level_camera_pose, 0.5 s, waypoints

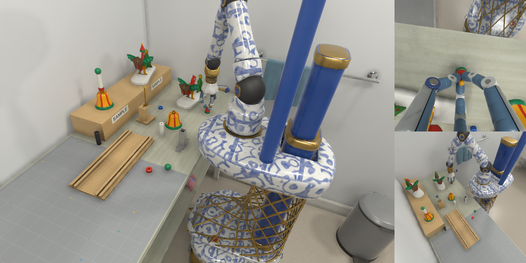R 101 728 1178, 0 100 0, -70 0 -71, 5, tips 0 -8 146, 10 5 147, -12 7 146. Base. Camera 766, 3 61 79, 100 -6 0
R525682545500600500430500429005t500500500i500500500m500500500 B500500500

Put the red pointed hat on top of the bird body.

R524663546501600502423501437000t500503499i494497497m505497498
